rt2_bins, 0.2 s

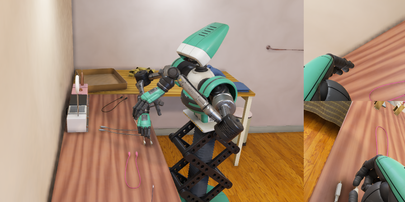R 357 27 43, -13 5 -99, 34 94 0, 1, tips 18 34 106, 19 58 108, 6 43 74, -10 40 66, -21 39 59. L 468 285 319, 0 0 -100, -100 0 0, 96, tips 15 12 123, 21 -106 124, 4 -106 125, -12 -107 122, -28 -104 102. Base. Camera 890 1430 893, -33 -86 -38, -94 33 7

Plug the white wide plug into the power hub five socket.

0 128 128 125 128 129 132 252 128 128 128 128 128 128 128 128 128 128 128 128 128 128 128 128 128 128 128 128 128 0 128 128 128 128 128 128 128 128 128 128 128 128 128 128 128 128 128 128
